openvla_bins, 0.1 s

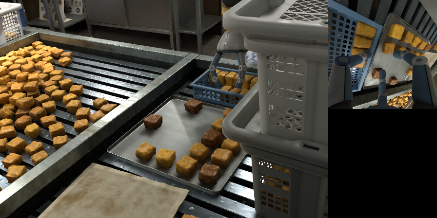R 202 -77 1058, 0 99 12, -67 9 -74, 58, tips 0 -37 146, 32 19 146, -32 19 146. Base. Camera 590, -10 -85 -51

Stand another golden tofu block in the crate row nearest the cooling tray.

127 133 122 131 150 134 104 128 128 128 128 128 128 128 128 128 128 128 128
